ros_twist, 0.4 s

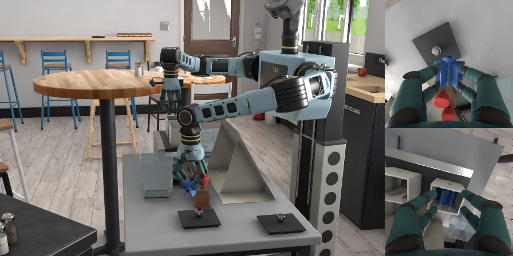R 444 -244 255, 1 0 -100, 9 -100 0, 43, tips 19 -29 131, 19 30 132, -19 30 131, -19 -31 132. L 511 204 115, 0 0 -100, 84 -55 0, 11, tips 18 14 128, 19 -13 128, -19 -13 128, -19 13 128. Base. Camera 925 1404 633, -32 -91 -26, -94 33 1

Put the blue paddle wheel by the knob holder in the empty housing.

right_twist: {linear: {x: 0.095, y: -0.034, z: 0.039}, angular: {x: -0.02, y: 0.00, z: 1.51}}
right_gripper: {position: 0.040}
right_thumb: {thumb_x: 0.000, thumb_y: 0.000, thumb_z: 0.000}
right_index: {index_x: 0.000, index_y: 0.000, index_z: 0.000}
right_middle: {middle_x: 0.000, middle_y: 0.000, middle_z: 0.000}
right_ring: {ring_x: 0.000, ring_y: 0.000, ring_z: 0.000}
left_twist: {linear: {x: -0.031, y: -0.166, z: 0.186}, angular: {x: 0.00, y: -0.01, z: 1.05}}
left_gripper: {position: 0.000}
left_thumb: {thumb_x: 0.000, thumb_y: 0.021, thumb_z: 0.016}
left_index: {index_x: 0.000, index_y: -0.027, index_z: 0.029}
left_middle: {middle_x: 0.000, middle_y: -0.027, middle_z: 0.030}
left_ring: {ring_x: 0.000, ring_y: 0.028, ring_z: 0.029}
cmd_vel: {linear: {x: 0.000, y: 0.000}, angular: {z: 0.000}}
